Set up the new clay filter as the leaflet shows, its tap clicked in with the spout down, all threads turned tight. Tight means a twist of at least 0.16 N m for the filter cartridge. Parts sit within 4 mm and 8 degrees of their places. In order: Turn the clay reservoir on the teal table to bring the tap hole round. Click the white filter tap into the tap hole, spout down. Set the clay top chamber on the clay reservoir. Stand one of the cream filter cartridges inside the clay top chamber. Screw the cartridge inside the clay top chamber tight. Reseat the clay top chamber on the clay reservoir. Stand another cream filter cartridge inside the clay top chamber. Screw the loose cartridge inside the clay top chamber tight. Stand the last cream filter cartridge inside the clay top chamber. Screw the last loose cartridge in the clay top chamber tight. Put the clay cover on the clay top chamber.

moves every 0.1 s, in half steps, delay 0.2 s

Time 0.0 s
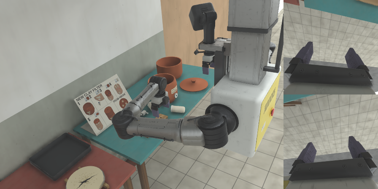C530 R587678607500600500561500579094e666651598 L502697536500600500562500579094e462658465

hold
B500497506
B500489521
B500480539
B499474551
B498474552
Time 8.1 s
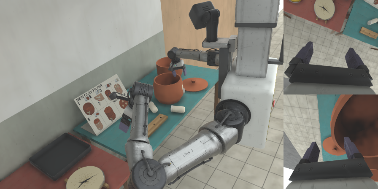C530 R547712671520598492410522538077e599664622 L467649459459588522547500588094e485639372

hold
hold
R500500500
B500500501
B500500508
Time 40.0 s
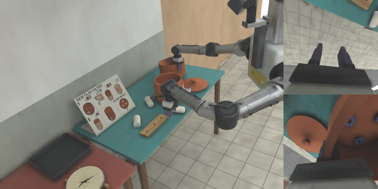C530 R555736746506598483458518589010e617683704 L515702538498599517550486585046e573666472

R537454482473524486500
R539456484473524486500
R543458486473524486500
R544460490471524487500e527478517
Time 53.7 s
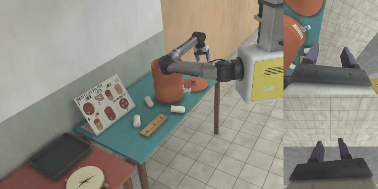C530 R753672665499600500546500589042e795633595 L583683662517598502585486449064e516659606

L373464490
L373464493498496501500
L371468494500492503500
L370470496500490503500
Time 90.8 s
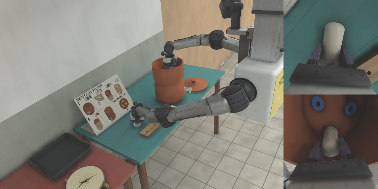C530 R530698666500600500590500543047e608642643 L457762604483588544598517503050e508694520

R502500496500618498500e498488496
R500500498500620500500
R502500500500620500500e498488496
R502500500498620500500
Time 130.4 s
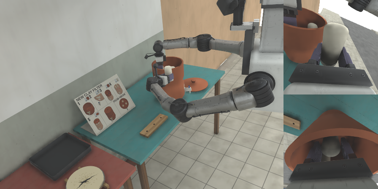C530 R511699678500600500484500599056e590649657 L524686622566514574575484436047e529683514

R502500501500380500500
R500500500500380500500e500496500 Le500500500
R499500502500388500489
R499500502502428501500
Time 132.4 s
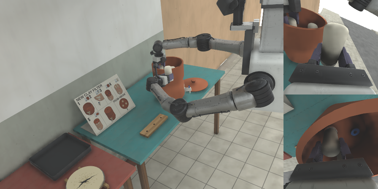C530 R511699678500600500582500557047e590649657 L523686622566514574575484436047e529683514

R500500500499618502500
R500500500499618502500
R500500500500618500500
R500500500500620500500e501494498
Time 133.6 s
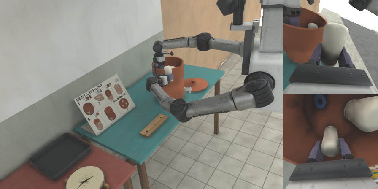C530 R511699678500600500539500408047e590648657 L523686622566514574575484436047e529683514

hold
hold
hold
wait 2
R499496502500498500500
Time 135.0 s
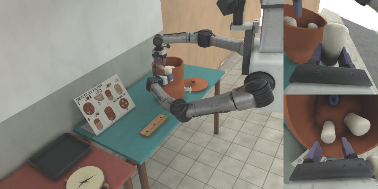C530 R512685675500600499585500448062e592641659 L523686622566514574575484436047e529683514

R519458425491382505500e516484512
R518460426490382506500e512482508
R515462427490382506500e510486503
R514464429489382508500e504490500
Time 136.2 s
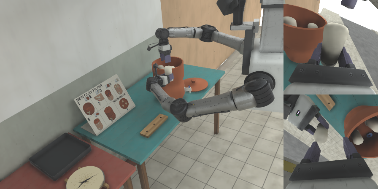C530 R520664630503598482452517586068e595637661 L523686622566514574575484436047e529683514

R502502487497474505500e496506498
R500500496e498502499
hold
R500502500500500500500
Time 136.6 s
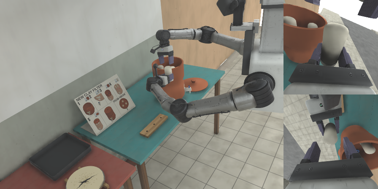C530 R521664625503598480425516565068e594638661 L524686622566514574575484436047e529683514

hold
R500502500
R500514500
R502532496
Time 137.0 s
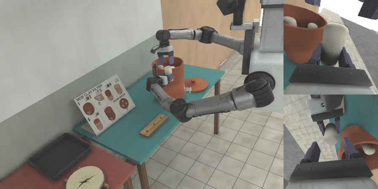C530 R521664624504598480425516564068e594638661 L524686622566514574575484436047e529683514

R503550493
R503558490500500500476
R502548492
R501530494
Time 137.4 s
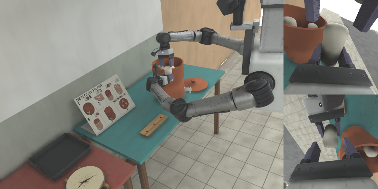C530 R522672623504598480425516564068e595642662 L524686622566514574575484436047e529683514

R500514496
hold
hold
hold
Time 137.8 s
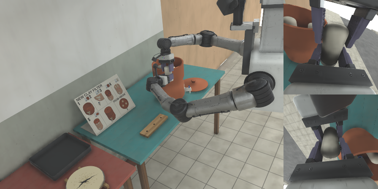C530 R522677622504598479425516564047e595645662 L523686622566514574575484436047e529683514

R500502500500500500496
hold
hold
L500498500500500500512
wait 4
L500502500
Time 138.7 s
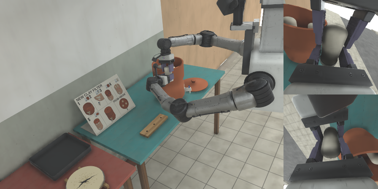C530 R522678622504598479425516564047e595645662 L523686622566514574575484436057e529683514

R500492509502496501500 L495500496500500500511
R503480521501490503500 L488498488
R509462546502476505500 L476496471500498500500
R513444575505458509500e524470518 L464492451497498501500
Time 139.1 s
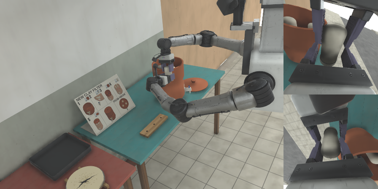C530 R522677623504598480424516563047e595645662 L523686621566514574575484436070e529683514

R517436602508444511500e533464523 L463492431487492500500
R521440617509432513500e537468525 L476492417471484499500
R524460625509424513500e539482525 L493496405458474500500
R525478628510416512500e533490523 L507492394448466501500
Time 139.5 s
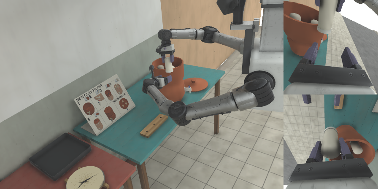C530 R525666640503599485407508536047e600639665 L516684610563519576578480440070e526681505

R521500630511414510500e534498521 L510492387445460500500
R518518633511414510500 L508490382445456500500
R513538629512418508500 L506490378446452501500
R509550618511422505500 L505488376450450502500
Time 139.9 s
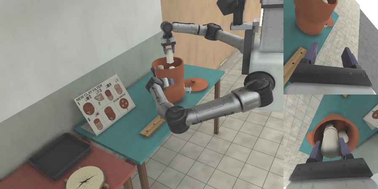C530 R530663666502600492402500478047e607637670 L517683588543547577589464472070e519669477

R506564592510432503500 L500488371453446501500
R502578559506446501500 L497486369456444503500e538414403
R499588529504458502500 L496486367459442507500e546426405
R499592511502464501500 L495486364463440508500e552444412
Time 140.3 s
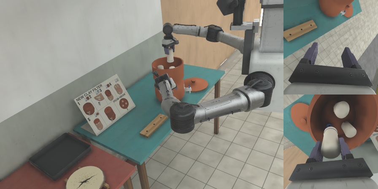C530 R532676689500600500429500430047e611643673 L518680559511575565590464525070e525644448

R501578503502472501500 L492486365466438510500
R500554500500480500500 L490486364469436514500
R498528499500490500500 L490486366472436517500
R497510501500496500500 L490490370475438519500
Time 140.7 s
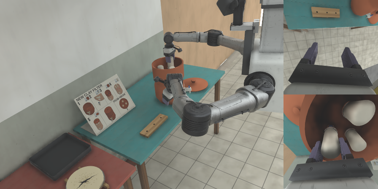C530 R532691690500600501444500417047e612650674 L517678534485587547574479563070e533637434

L491492391481448517500
L493494423488462512500
R500498500 L494494457494478508500
L495496482
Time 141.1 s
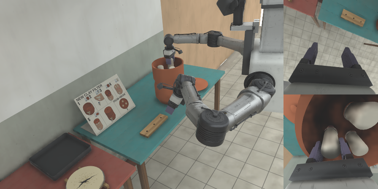C530 R532693690500600500447500416047e612651674 L516676509459589522543498590070e545638418

L497500496497498501500
hold
hold
hold
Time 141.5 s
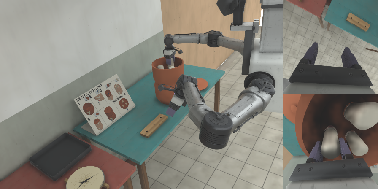C530 R532693690500600500446500416047e612651674 L515675506456588519539500592070e546638417

R501508498e504494502
R501516498e502502501
R503522499e504510502
R500524500e504512500
R500522500e500510500
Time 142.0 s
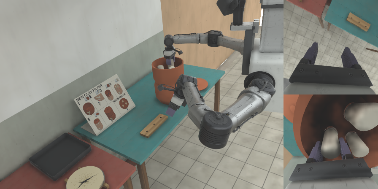C530 R532695690500600500446500416047e612652674 L515675507456588518539500592070e546638417

R500514500500508500500e500506500 L500498500
R500508500500550500500e500502500
R501506498500594500500e500502500
R501506498500620500500
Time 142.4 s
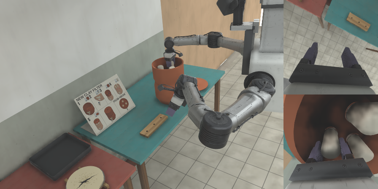C530 R532699690500600500442500418047e612653674 L515675507456588518539500592070e546638417

R501506498499626502500
R501504498499626502500e499502502
R501504498499628502500
R501504498499628502500
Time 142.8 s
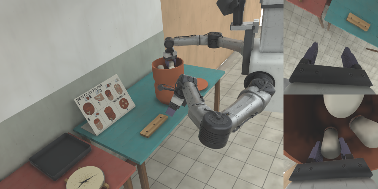C530 R532699690500600500403500477047e612654674 L515675507456588518539500592070e546638417

R501504498499626502500
R501504498499626502500e504498502
R501504498499626502500
R501504498499626502500
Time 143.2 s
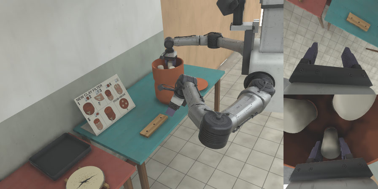C530 R532699690500600500421500561047e612654674 L515675507456588518539500592070e546638417

R501504498500626500500
R501504498500626500500e500502500
R501504498500624500500
R501504498500624500500
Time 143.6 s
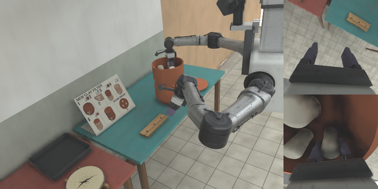C530 R532699690500600500499500600047e612655674 L515675507456588518539500592070e546638417

R501504498500626500500e504502500
R501504498500626500500
R501504498500626500500
R502504496500626500500
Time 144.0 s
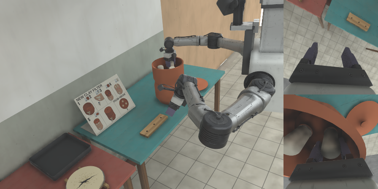C530 R532699690500600500583500555047e612655674 L515675507456588518539500592070e546638417

R502504496500626500500e502502501
R501504498500626500500
R499504497500624500500
R499504497500624500500e503502499
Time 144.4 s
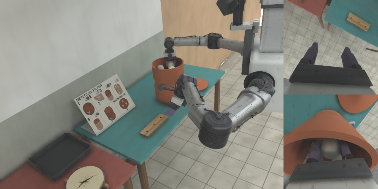C530 R532699690500600500598500480047e612656674 L515675507456588519539500592070e546638417

R499502497499618502500
R499502497500578500500
hold
hold
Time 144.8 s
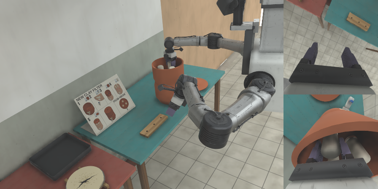C530 R532699690500600500548500412047e612656674 L515675507456588518539500592070e546638417

hold
R499504497500498500510
R499504497500488500500
R499504497500448500500
R499504497500404500500
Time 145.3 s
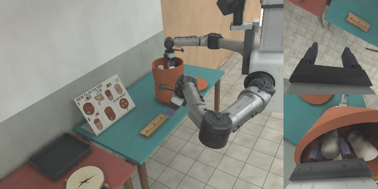C530 R532699690500600500535500406047e612656674 L515675507456588518539500592070e546638417

R500498500502380501500e505490503
R501496503502374501500 Le502492501
R501496503500374500500
R500498500498374499500
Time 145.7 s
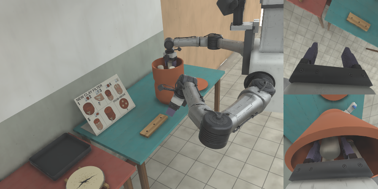C530 R532700690500600500580500440057e612656674 L515675506456588518539500592070e546638417

R498498499500374500500
R499498502500374500500
R500498500500374500500e500492500
R500498500500376500500
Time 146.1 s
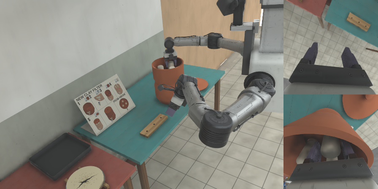C530 R532699690500600500597500525057e612655674 L515675506456588518539500592070e546637417

R500496500502376501500
R502500501503376499500
R500500500501374498500
R500500500500374500500e497492501
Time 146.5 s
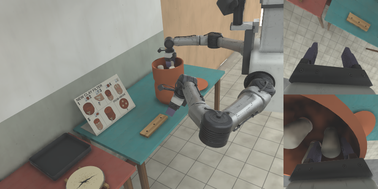C530 R532699690500600500542500591057e612654674 L515675507456588518539500592070e546637417

R498500499500374500500
R501500503500374500500
R500502500501374498500
R500500500500374500500
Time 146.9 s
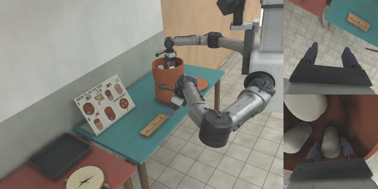C530 R532699690500600500446500584057e612654674 L515675507456588518539500592070e546637417

R501500498500374500500e504492502
R502500501500374500500
R500498500500376500500
R498498499500376500500
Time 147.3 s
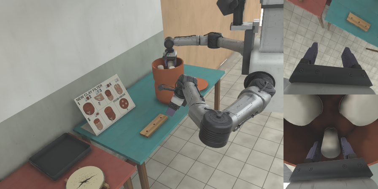C530 R532699690500600500401500510057e612653674 L515675506456588518539500592070e546637417

R498500499502376501500
R500500500502382501488e504494502
R502500501500424500500
R500500500500480500500
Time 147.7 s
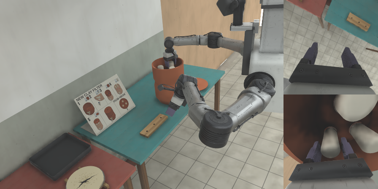C530 R532699690500600500422500438057e612654674 L515675506456588518539500592070e546637417

R500502500500548500500
R500500500500596500500
R500500500500622500500
R500500500500624500497e498498499
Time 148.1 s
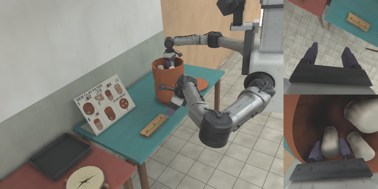C530 R532699690500600500428500430047e612653674 L515675507456588518539500592070e546637417

R500502500499626502500
R500502500499626502500
R500502500499626502500
R500500500500626500500e498500499
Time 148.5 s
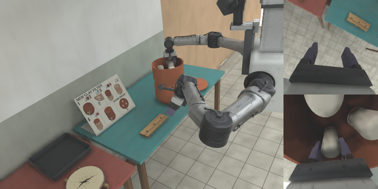C530 R532699690500600500401500512047e612654674 L515675507456588518539500592070e546637417

R500500500500626500500
R500500500499626502500
R500500500499626502500e502502501
R500500500499624502500
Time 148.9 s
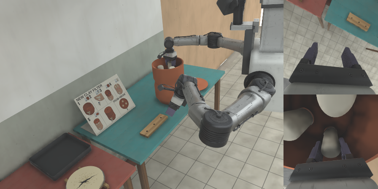C530 R532699690500600501438500578047e612654674 L515675507456588518539500592070e546636417

R500500500499626502500e504498502
R501500498500626500500
R501500498500626500500
R501500498500626500500e500502500
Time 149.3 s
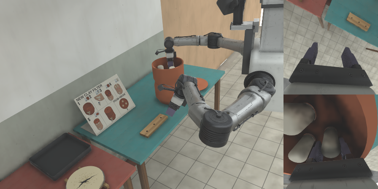C530 R532699690500600500522500598047e612654674 L515675507456588518539500592070e546636417

R501500498499624502500
R501500498499626502500e504500502
R501500498500626500500
R501500498500626500500
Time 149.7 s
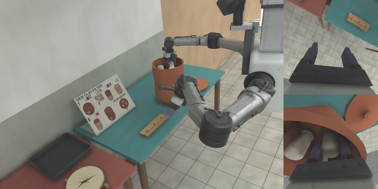C530 R532699690500600500594500534047e612655674 L515675507456588518539500592070e546637417

R501500498499626502500e504500502
R501500498499624502500
R501500498499626502500
R498500499499618502500
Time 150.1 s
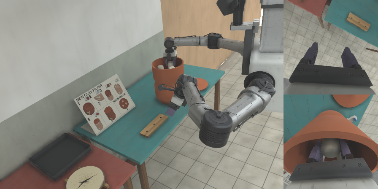C530 R532699690500600500585500448047e612655674 L515675507456588518539500592070e546637417

R498500499500576500500
R500500500500530500500
Re504492502
hold
